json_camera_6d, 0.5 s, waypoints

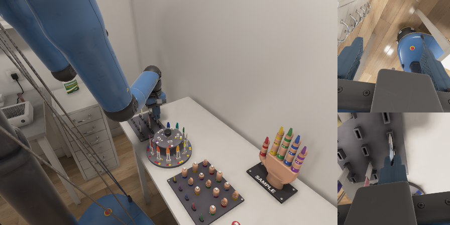R -60 17 968, 5 82 58, 87 -32 37, 3. L -345 -229 1148, 5 81 58, 76 35 -55, 94. Base. Camera 634, -5 -81 -58
{"right": {"position": [-0.060, 0.017, 0.968], "rotation": [-0.484, -0.484, 0.729, 0.873, -0.317, 0.370], "gripper": 0.003}, "left": {"position": [-0.345, -0.229, 1.148], "rotation": [0.650, -0.468, 0.599, 0.758, 0.347, -0.552], "gripper": 0.094}, "base": [0.000, 0.000, 0.000]}

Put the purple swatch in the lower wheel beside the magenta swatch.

{"right": {"position": [-0.061, 0.001, 0.954], "rotation": [-0.477, -0.487, 0.732, 0.877, -0.312, 0.365], "gripper": 0.000}, "left": {"position": [-0.346, -0.229, 1.148], "rotation": [0.650, -0.468, 0.599, 0.758, 0.348, -0.551], "gripper": 0.094}, "base": [0.000, 0.000, 0.000]}
